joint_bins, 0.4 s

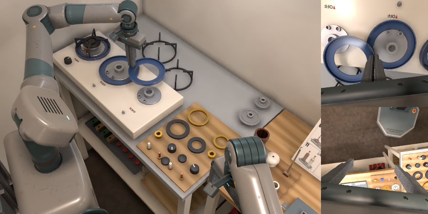R joints 124 54 -91 123 -58 100 -108, 432 -261 274, 0 0 -100, 0 100 0, 128. L joints 125 78 -117 110 -82 95 -118, 483 520 125, 0 1 -100, -53 85 1, 4. Torso joints 646. Base. Camera 108 -522 1135, 28 58 -77, 90 -44 0

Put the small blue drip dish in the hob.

128 128 128 128 128 128 128 255 118 117 129 152 127 115 123 0 128 128 128 128
